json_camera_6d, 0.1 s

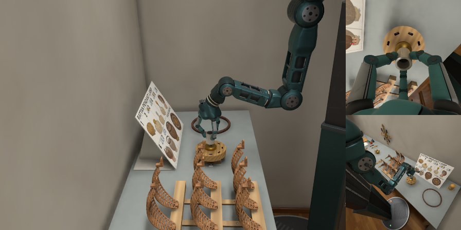R 165 88 1456, 7 89 44, 97 4 -24, 30, tips 0 -23 152, 20 12 152, -21 12 151. Base. Camera 855, -7 -89 -44
{"arm": {"position": [0.165, 0.088, 1.456], "rotation": [0.229, -0.447, 0.865, 0.971, 0.042, -0.235], "gripper": 0.030, "thumb": [0.000, -0.023, 0.152], "index": [0.020, 0.012, 0.152], "middle": [-0.021, 0.012, 0.151]}, "base": [0.000, 0.000, 0.000]}

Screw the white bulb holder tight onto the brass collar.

{"arm": {"position": [0.165, 0.088, 1.456], "rotation": [0.229, -0.448, 0.864, 0.972, 0.050, -0.232], "gripper": 0.015, "thumb": [0.000, 0.004, 0.138], "index": [-0.013, -0.007, 0.130], "middle": [0.009, -0.005, 0.132]}, "base": [0.000, 0.000, 0.000]}
